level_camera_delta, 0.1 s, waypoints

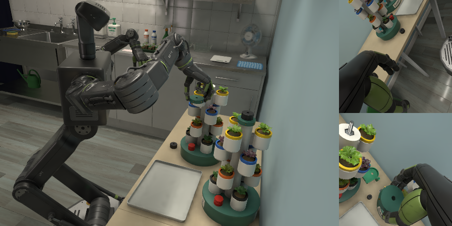R 125 368 897, 0 100 1, 100 -1 6, 48, tips 15 12 125, 24 75 126, 6 75 125, -11 43 56, -22 42 51. L -160 470 1500, 0 100 0, -58 0 82, 62, tips 15 -8 124, 24 -85 126, 6 -85 125, -10 -40 66, -22 -39 59. Base. Camera 734, 2 44 90, 100 -6 0

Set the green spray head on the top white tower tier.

R530470560501494500486t501516498i499492499m500492498r500500500l501499501 L500500500500499500501t500500500i500500500m500500500r500500500l500500500 B500500500
